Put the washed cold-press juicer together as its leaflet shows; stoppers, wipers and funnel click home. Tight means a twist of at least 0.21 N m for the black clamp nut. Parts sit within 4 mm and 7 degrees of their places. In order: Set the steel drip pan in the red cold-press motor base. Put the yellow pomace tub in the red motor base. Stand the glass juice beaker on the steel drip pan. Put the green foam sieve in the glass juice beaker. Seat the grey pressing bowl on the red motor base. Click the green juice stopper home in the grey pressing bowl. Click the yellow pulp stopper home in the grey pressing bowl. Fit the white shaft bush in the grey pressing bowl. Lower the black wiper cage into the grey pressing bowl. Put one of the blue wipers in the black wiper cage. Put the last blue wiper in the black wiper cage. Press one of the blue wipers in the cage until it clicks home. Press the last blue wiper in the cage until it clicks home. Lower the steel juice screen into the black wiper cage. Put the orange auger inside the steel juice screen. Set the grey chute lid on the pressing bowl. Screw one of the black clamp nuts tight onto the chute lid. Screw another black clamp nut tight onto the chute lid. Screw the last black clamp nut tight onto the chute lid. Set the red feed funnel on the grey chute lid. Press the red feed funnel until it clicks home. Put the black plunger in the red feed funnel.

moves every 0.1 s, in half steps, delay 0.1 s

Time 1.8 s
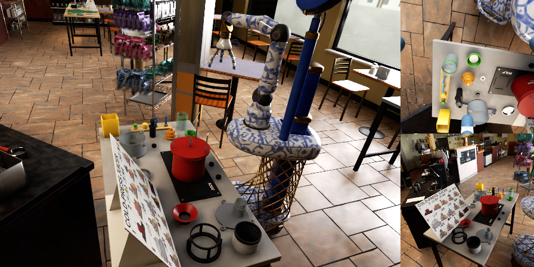C530 R542609652499600501499501400142t500418647i571541647m429541647e603553599

hold
B503498503
B510494512
B519489523
B527485534
B535481543
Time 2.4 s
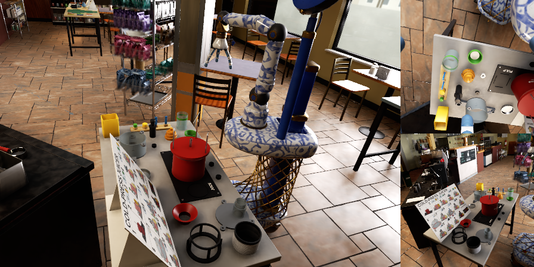C530 R532609652499600501505501400142t500418647i571541647m429541647e596553602

B541478548
B544476552
B544476553
B542477551
B538479547
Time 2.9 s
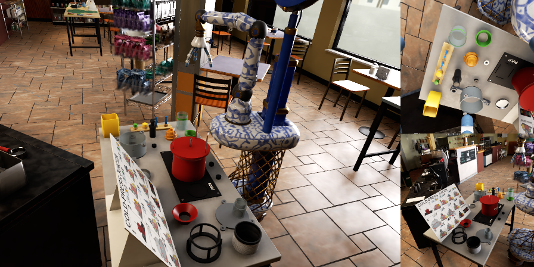C530 R503609648499600500523501403142t500418647i571541647m429541647e577553609

B533482540
B526486531
B516491520
B507496508
hold
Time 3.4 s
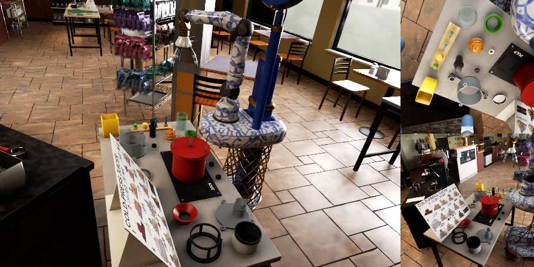C530 R484609642499600500534501406142t500418647i571541647m429541647e561553613

hold
hold
hold
R486502485500502500500t500505500i496498500m504498500
R469504468500506500500t500510500i491495500m509495500
R453514449500512500500t500511500i490494500m510494500
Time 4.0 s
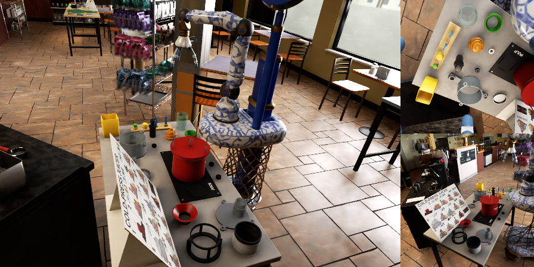C530 R482609639499600500533501406142t500421647i568539647m432539647e559552613

R445524433500516500500t500510500i491495500m509495500
R442536426500518500500t500507500i492495500m508495500
R445546423499520502500t500506500i497498500m503498500
R449554424499520502500t500504500i497498500m503498500
R456560424499520502500t500500501i493496501m507496501
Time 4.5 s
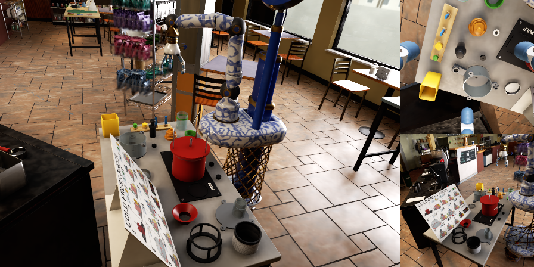C530 R469617622500600501519501402114t500434647i556532647m444532647e550552616

R461564425499522502500t500518501i470483498m530483498
R462566426499522502500t500501499i500500499m500500499
R464570427499524502500t500514499i487493499m513493499
R468574428499524502500t500492498i515509499m485509499
R473574429499522502500
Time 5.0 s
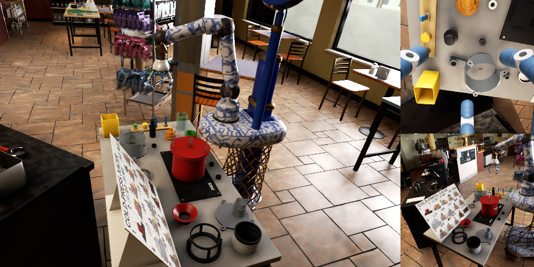C530 R457637600500600501496501400085t500446647i542525647m458524647e532555618

R474574430499522502500
R477576429499524502500t500496500
R480576429499524502500m498501500
R481576427500522500500
R483576428500522500500
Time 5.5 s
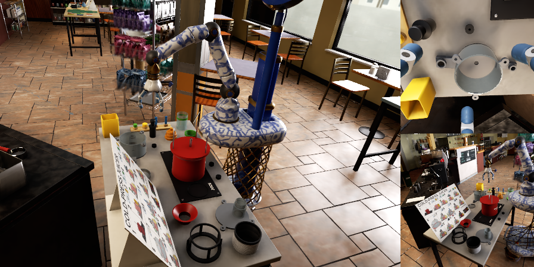C530 R451656582500600500476500403109t500437646i554531646m446531646e518561615

R485576428499522502500
R487576426499522502500
R489574426499522502500
R491574424499522502500
R493572421499522502500
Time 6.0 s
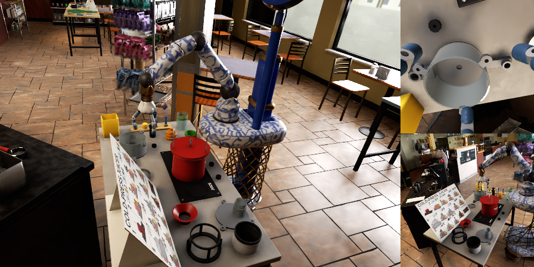C530 R447679559500600500454500411110t500437647i554531646m446532647e500575600

R496570420499522502500
R497566419499522502500e472554443
R499562416499520502500e476558441
R504558412499520502500e485558435
R510552411499518502500e495558435
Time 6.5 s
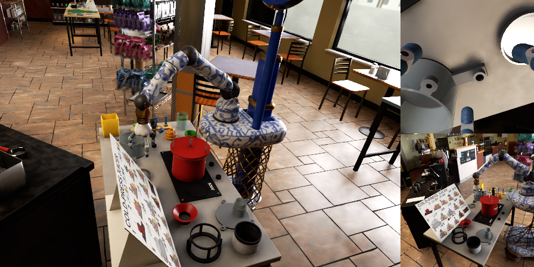C530 R446697536501600500437500422110t500437647i554531646m446532647e493591583

R513542413499516502500e500554438
R513532421499514502500e504550444
R510518441499510502500e505536459
R508508461499506502500
R504502481
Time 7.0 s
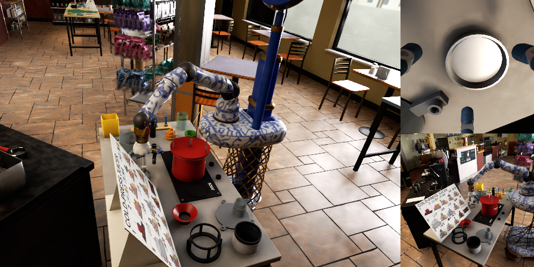C530 R450706517500600500428500431110t500437647i554531646m446532647e493602571

hold
hold
hold
R490516503
R482532504
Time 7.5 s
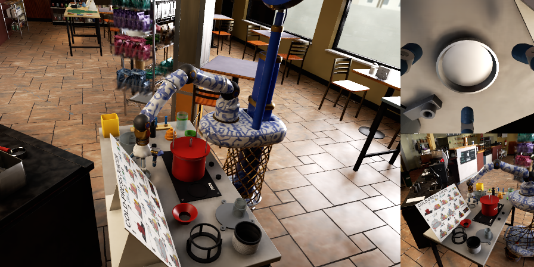C530 R450706514500600499427499431110t500437647i554531646m446532647e494603570

R485538504
R493536503
R496520502
R499506502
hold
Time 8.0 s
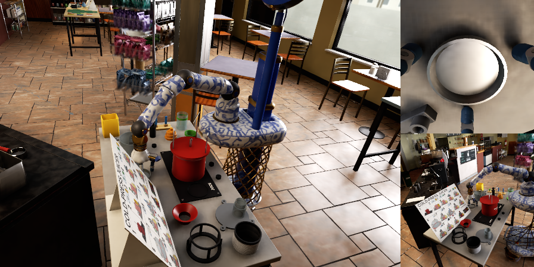C530 R447715515500600499427499431110t500437647i554531646m446532647e491609569

hold
Rt500505500i497498500m502499500
Rt500507500i495497500m504497500
hold
Rt500502500i495497500m504497500
Ri495497500m505498500
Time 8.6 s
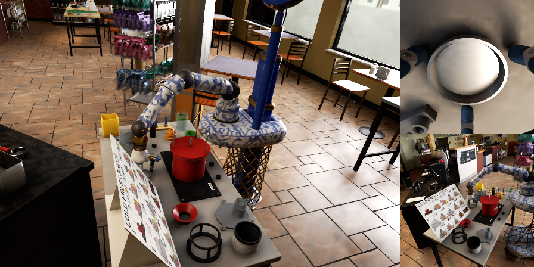C530 R447715515500600499427499431101t500443647i550529646m448529647e491609569

Rt500501500i495497500m505498500
Rt500502500i495497500m505498500
Rt500503500i495497500m504497500
Rt500504500m504497500
Ri496497500m504497500
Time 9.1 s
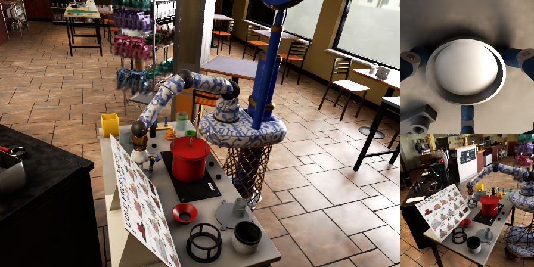C530 R447715515500600499427499431088t500445647i543525646m455526647e491609569

Rt500499500i500499500m504498500
Rt500503500i495497500m504498500
Rt500509500i489494499m511494499
Rt500515499i482490497m517490497
R500496500t500515499i482490497m518490497
R500476500
R500450500m517490497
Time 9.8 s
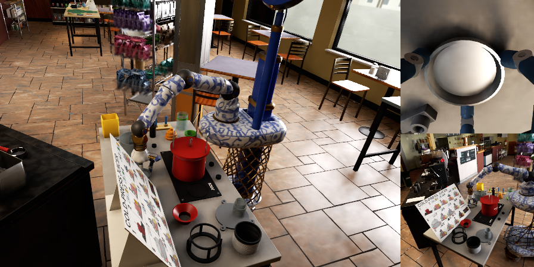C530 R447714515500600499427499431083t500447647i541524646m458524647e491609569

R500424500
R500408500
R500402500
R500402500
R500408500
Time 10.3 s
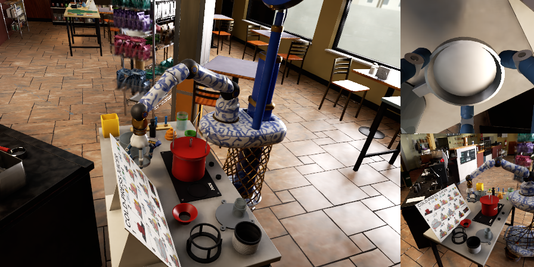C530 R447691515499600499427499431083t500447647i541524646m458524647e495598573

R500416500
R498432486
R499448467500502500500
R514456446500504500500
R535460431500506500500
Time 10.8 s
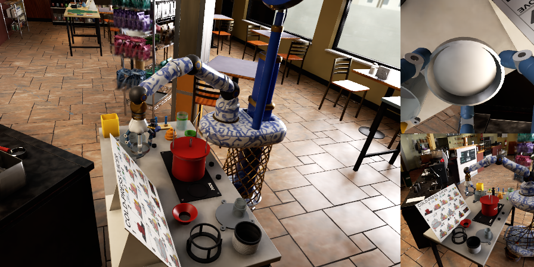C530 R448671508500600499426499432083t500447647i541524647m458524647e499593571

R558478426502508501500
R575500431500510500500
R585518443500510500500
R590530454500510500500
R591538459498510499500
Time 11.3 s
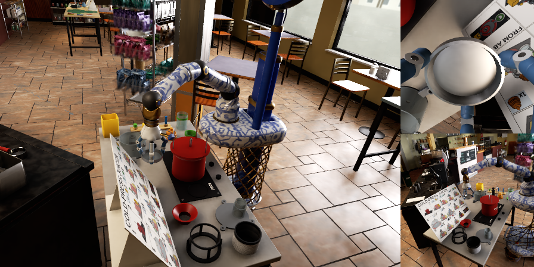C530 R469672491499600500420499439083t500447647i541524647m458524647e509594561

R591542467498510499500
R590548474500510500500
R591552479500510500500
R589556486498510499500
R587558492498510499500
